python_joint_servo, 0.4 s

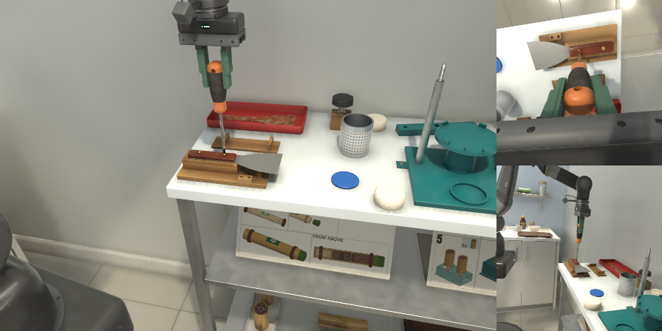R joints 6 28 82 0 70 168, 532 -116 217, 0 0 -100, -11 99 0, 31. Torso joints 489. Base. Camera -61 -446 492, 74 34 -58, 39 -92 -5
arm.servo_j([0.105, 0.493, 1.429, -0.001, 1.217, 2.927])
arm.gripper.move(0.031)
torso.move(0.489)
base.move(0.000, 0.000, 0.000)

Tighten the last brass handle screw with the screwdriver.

arm.servo_j([0.102, 0.483, 1.418, -0.001, 1.239, 2.532])
arm.gripper.move(0.021)
